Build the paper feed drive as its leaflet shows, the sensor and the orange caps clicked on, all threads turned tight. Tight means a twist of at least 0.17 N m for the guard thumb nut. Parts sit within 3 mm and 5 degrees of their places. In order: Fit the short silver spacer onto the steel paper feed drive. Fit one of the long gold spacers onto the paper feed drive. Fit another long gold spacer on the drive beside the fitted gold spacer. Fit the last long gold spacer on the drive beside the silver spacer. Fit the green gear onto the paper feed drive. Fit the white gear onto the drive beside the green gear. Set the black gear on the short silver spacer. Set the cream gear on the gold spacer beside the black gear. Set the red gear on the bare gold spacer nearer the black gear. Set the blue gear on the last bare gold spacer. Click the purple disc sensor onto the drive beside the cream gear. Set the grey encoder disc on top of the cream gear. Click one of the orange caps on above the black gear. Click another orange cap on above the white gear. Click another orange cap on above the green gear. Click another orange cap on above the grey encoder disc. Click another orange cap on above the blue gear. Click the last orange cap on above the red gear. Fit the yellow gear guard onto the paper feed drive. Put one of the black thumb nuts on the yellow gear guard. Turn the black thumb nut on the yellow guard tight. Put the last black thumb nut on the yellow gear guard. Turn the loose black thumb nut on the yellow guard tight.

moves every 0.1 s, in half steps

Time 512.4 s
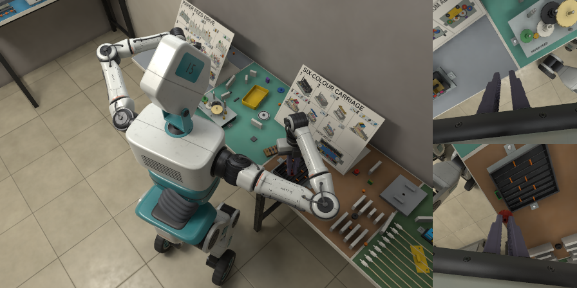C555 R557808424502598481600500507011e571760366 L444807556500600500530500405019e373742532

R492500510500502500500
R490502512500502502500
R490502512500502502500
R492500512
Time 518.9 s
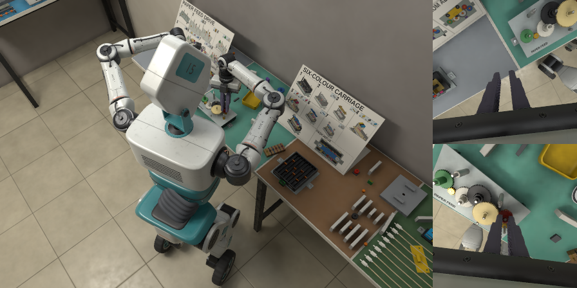C555 R492823520493598481594500466011e540758472 L444807556500600500530500405019e373742532

R500508500500500500508
hold
hold
hold
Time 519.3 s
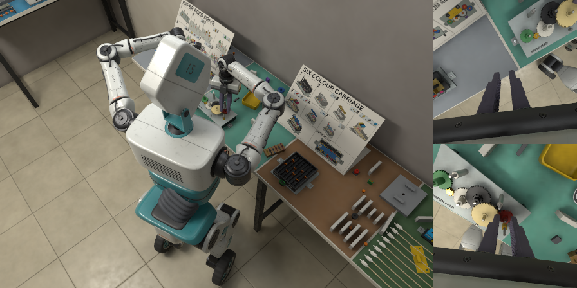C555 R492824520493598481594500466020e540759472 L444807556500600500530500405019e373742532

hold
hold
hold
R500492500
R500480500
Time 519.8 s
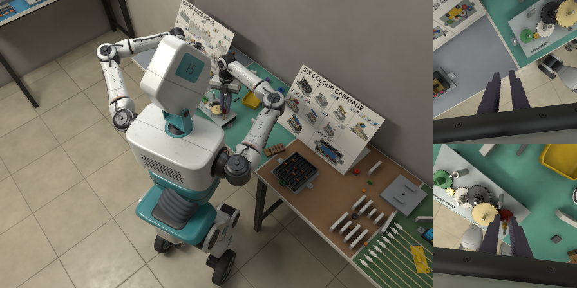C555 R492823520493598481594500466019e540758472 L444807556500600500530500405019e373742532

R500464500
R500452500
R500446500
R498446500
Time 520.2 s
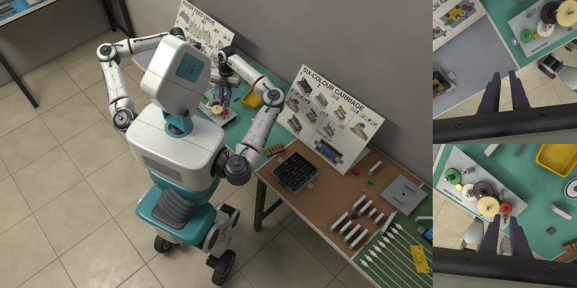C555 R492812520493598481594500466019e539753472 L444807556500600500530500405019e373742532

R500462500
R500480500
R500492500
hold
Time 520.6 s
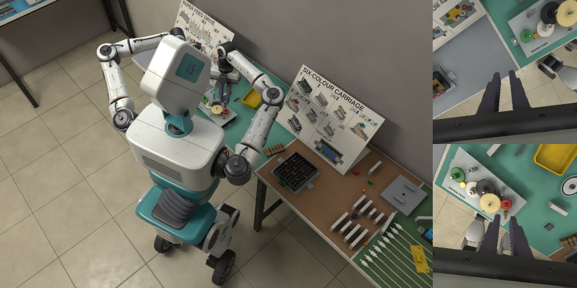C555 R492808520493598481594500466019e538750472 L444807556500600500530500405019e373742532

hold
hold
B500500503
B500500511
B500500523
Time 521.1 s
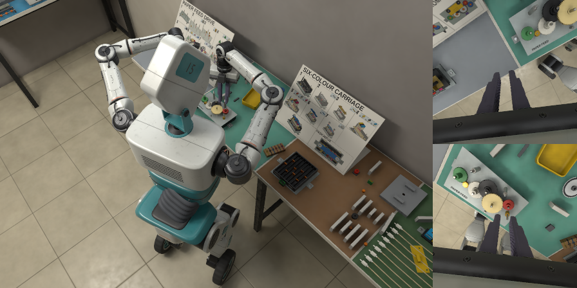C555 R490808521493598481595500468019e537750473 L442807556500600500531500405019e371742531

R498500500 L498500500 B500500534
B500500545
R498500500 L498500500 B500500554
B500500562
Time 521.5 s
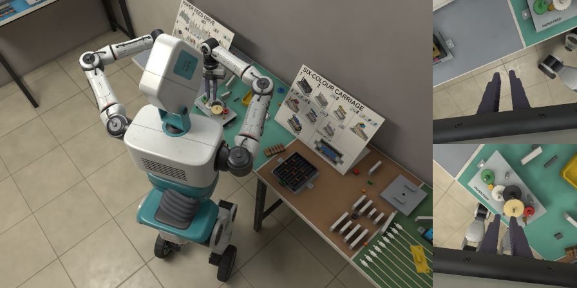C555 R477808526496598480598500480019e530750485 L424807555500600500543500410019e357742520

L498500498 B500500568
L498500498 B500500573
B500500575
R498500500 B500500576
